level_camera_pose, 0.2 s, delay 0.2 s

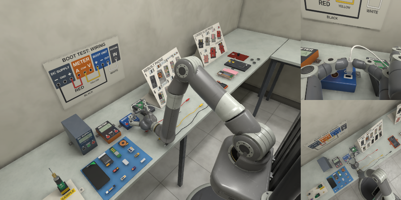R -155 825 879, -72 3 70, 69 -10 72, 8, tips 0 -18 159, 30 103 174, 0 13 161, -30 95 177. Base. Camera 1721, -4 63 77, 100 6 0
R461706470428503570569490572008t500500500i500500500m500500500r500500500 B500500500

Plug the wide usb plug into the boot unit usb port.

R461708469427503568568490573000t500519488i500506496m500471480r500501499
